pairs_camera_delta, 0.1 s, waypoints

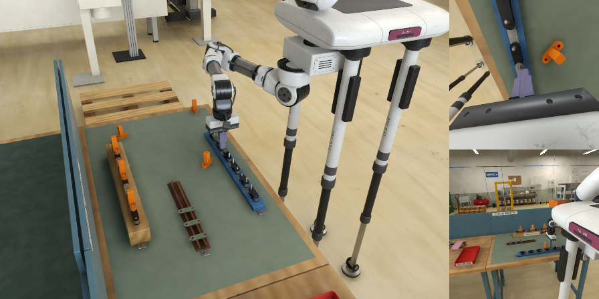R -9 -18 1465, -1 82 57, -92 22 -32, 0. Base. Camera 1738, 1 -82 -57

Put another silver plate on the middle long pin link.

position x=-14 y=+12 z=-42 rotation rx=+0.1 ry=-7.8 rz=-5.3 | base forward=+0 left=+0 turn_left=+0.0
